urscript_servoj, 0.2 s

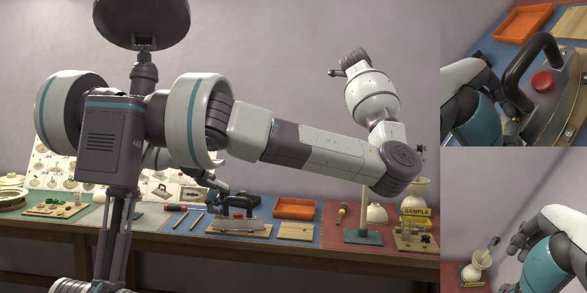R joints 68 62 -18 105 35 -84 40, 763 -561 484, 33 -17 -93, 83 -41 37, 46, tips 22 25 153, 34 91 155, 9 91 154. L joints 94 37 -102 115 33 -62 73, 626 -5 62, 0 1 -100, -93 37 1, 0, tips 24 -43 134, 28 -70 136, 8 -54 90. Torso joints 506. Base. Camera -988 -625 677, 92 35 -20, 35 -93 0
servoj([1.1946, 1.0764, -0.3119, 1.8270, 0.6023, -1.4734, 0.6936]) # right
rq_move(156) # right
set_thumb([0.022, 0.025, 0.153]) # right
set_index([0.034, 0.091, 0.155]) # right
set_middle([0.009, 0.091, 0.154]) # right
servoj([1.6330, 0.6511, -1.7748, 2.0115, 0.5777, -1.0789, 1.2701]) # left
rq_move(255) # left
set_thumb([0.024, -0.043, 0.134]) # left
set_index([0.028, -0.070, 0.136]) # left
set_middle([0.008, -0.054, 0.090]) # left
set_torso([0.506])
set_base([0.000, 0.000, 0.0000])

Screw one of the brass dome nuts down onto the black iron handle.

servoj([1.1938, 1.0767, -0.3114, 1.8255, 0.6027, -1.4719, 0.6929]) # right
set_index([0.034, 0.091, 0.154]) # right
servoj([1.5601, 0.5658, -1.7051, 2.0132, 0.5141, -1.4393, 1.6382]) # left
rq_move(247) # left
set_thumb([0.024, -0.040, 0.134]) # left
set_index([0.028, -0.074, 0.136]) # left
